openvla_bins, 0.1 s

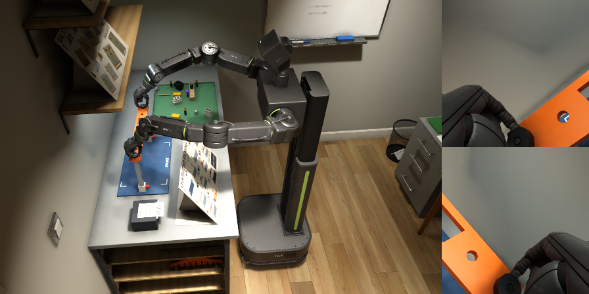R -405 -214 1870, 3 72 70, -98 17 -13, 13, tips 11 21 104, 14 56 105, 5 37 58, -8 34 52, -17 33 47. L -384 35 1611, 4 73 69, 99 -12 7, 13, tips 13 -22 104, 12 -57 105, 6 -37 58, -8 -34 52, -17 -33 47. Base. Camera 1386, -2 -72 -69

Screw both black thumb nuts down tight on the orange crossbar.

128 128 127 129 146 146 0 128 126 128 128 129 128 128 128 127 128 128 127 128 128 127 127 128 128 129 147 145 0 128 130 129 128 126 129 128 128 127 128 128 128 128 128 127 128 128 128
